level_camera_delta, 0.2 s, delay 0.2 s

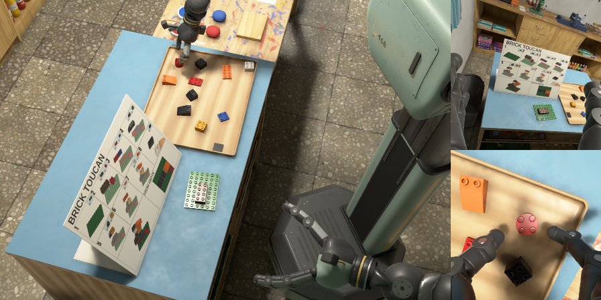R -136 1318 1238, -30 95 -6, -20 0 98, 46, tips 0 -33 145, 23 103 129, 0 31 147, -23 98 134. L 116 900 355, -88 25 41, 35 -26 90, 126, tips 0 76 145, 23 -74 147, 0 -74 147, -23 -74 147. Base. Camera 2166, 2 85 53, 100 -2 0

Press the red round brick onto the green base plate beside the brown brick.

R495524502500501500500t500500500i500500500m500500500r500505495 L500500500500500500500 B500500500
